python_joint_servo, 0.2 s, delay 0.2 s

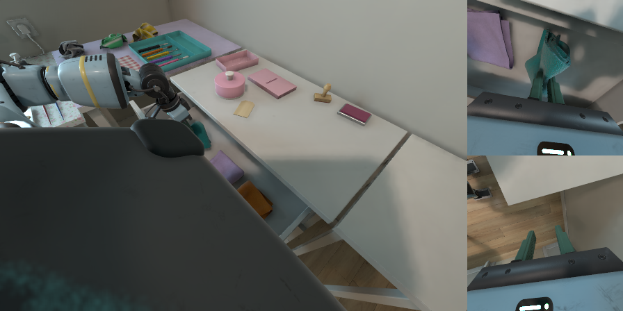R joints 148 61 -107 116 95 -83 -36, 496 -301 947, 19 1 -98, 98 -2 19, 40. L joints 133 108 -116 121 -99 64 15, 347 508 770, 22 -10 -97, 0 99 -10, 11. Torso joints 337. Base. Head 50 54. Camera 184 56 1228, 38 45 -81, 77 -64 0
right.servo_j([2.585, 1.065, -1.872, 2.018, 1.662, -1.453, -0.627])
right.gripper.move(0.040)
left.servo_j([2.314, 1.883, -2.032, 2.108, -1.725, 1.115, 0.256])
left.gripper.move(0.011)
torso.move(0.337)
base.move(0.000, 0.000, 0.000)
head.move(0.871, 0.943)

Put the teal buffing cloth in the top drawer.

right.servo_j([2.587, 1.065, -1.871, 2.018, 1.663, -1.454, -0.628])
left.servo_j([2.327, 1.874, -2.097, 1.971, -1.621, 1.048, 0.102])
left.gripper.move(0.006)
torso.move(0.336)
